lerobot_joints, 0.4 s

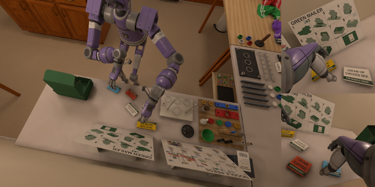R joints 79 0 -67 110 8 -112 92, 463 124 932, 13 24 -96, 96 -28 6, 81, tips 15 -1 124, 21 95 125, 4 95 125, -13 95 121. L joints 80 61 -44 84 69 -58 24, 616 364 928, 5 -22 -97, -100 -8 -3, 78, tips 15 0 125, 21 -93 126, 4 -93 125, -12 -94 121. Torso joints 406. Base. Camera 875 404 1826, -41 -10 -91, -35 93 5
{"right_j1.pos": 78.8, "right_j2.pos": 0.2, "right_j3.pos": -66.9, "right_j4.pos": 110.3, "right_j5.pos": 8.3, "right_j6.pos": -111.5, "right_j7.pos": 91.7, "right_grip.pos": 84, "right_thumb_x.pos": 14.9, "right_thumb_y.pos": -1.1, "right_thumb_z.pos": 124.1, "right_index_x.pos": 20.8, "right_index_y.pos": 94.9, "right_index_z.pos": 125.5, "right_middle_x.pos": 4.1, "right_middle_y.pos": 95.1, "right_middle_z.pos": 125.3, "right_ring_x.pos": -12.5, "right_ring_y.pos": 94.7, "right_ring_z.pos": 121.2, "left_j1.pos": 79.6, "left_j2.pos": 60.7, "left_j3.pos": -44.1, "left_j4.pos": 83.5, "left_j5.pos": 68.7, "left_j6.pos": -58.1, "left_j7.pos": 23.5, "left_grip.pos": 82, "left_thumb_x.pos": 15.1, "left_thumb_y.pos": 0.1, "left_thumb_z.pos": 124.6, "left_index_x.pos": 21.4, "left_index_y.pos": -93.2, "left_index_z.pos": 125.7, "left_middle_x.pos": 4.2, "left_middle_y.pos": -93.1, "left_middle_z.pos": 125.4, "left_ring_x.pos": -12.3, "left_ring_y.pos": -93.7, "left_ring_z.pos": 121.4, "t1.pos": 406.3, "forward.pos": 0.0, "left.pos": 0.0, "turn_left.pos": 0.0}

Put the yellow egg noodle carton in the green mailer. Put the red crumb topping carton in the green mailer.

{"right_j1.pos": 86.6, "right_j2.pos": -11.6, "right_j3.pos": -79.6, "right_j4.pos": 91.4, "right_j5.pos": 11.8, "right_j6.pos": -106.3, "right_j7.pos": 109.5, "right_grip.pos": 70, "right_thumb_x.pos": 15.2, "right_thumb_y.pos": 6.5, "right_thumb_z.pos": 124.5, "right_index_x.pos": 20.8, "right_index_y.pos": 90.8, "right_index_z.pos": 125.7, "right_middle_x.pos": 4.1, "right_middle_y.pos": 92.3, "right_middle_z.pos": 125.3, "right_ring_x.pos": -12.6, "right_ring_y.pos": 94.4, "right_ring_z.pos": 121.2, "left_j1.pos": 81.2, "left_j2.pos": 55.0, "left_j3.pos": -44.2, "left_j4.pos": 66.3, "left_j5.pos": 68.5, "left_j6.pos": -52.9, "left_j7.pos": 16.1, "left_grip.pos": 81, "left_thumb_x.pos": 14.9, "left_thumb_y.pos": 0.3, "left_thumb_z.pos": 124.7, "left_index_x.pos": 21.4, "left_index_y.pos": -93.3, "left_index_z.pos": 125.7, "left_middle_x.pos": 4.2, "left_middle_y.pos": -93.5, "left_middle_z.pos": 125.4, "left_ring_x.pos": -12.3, "left_ring_y.pos": -93.8, "left_ring_z.pos": 121.2, "t1.pos": 404.9, "forward.pos": 0.0, "left.pos": 0.0, "turn_left.pos": 0.0}
